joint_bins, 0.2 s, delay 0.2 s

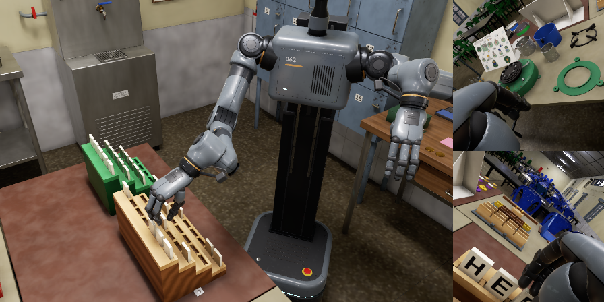R joints 42 14 -15 71 -18 -78 57, 747 -264 218, 20 -16 -97, 77 -58 25, 17, tips 17 30 123, 25 63 124, 6 64 125, -13 40 66. L joints 27 82 -7 133 69 -84 51, 519 277 380, 0 0 -100, -100 0 0, 96, tips 17 13 122, 29 -106 123, 6 -107 125, -18 -107 121. Torso joints 712. Camera 1431 130 954, -79 -26 -56, -32 95 1

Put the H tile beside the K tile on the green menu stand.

148 123 124 95 130 139 137 45 128 128 128 128 128 128 128 128 128 128 128 128 129 128 128 128 128 128 128 255 128 128 128 128 128 128 128 128 128 128 128 128 128
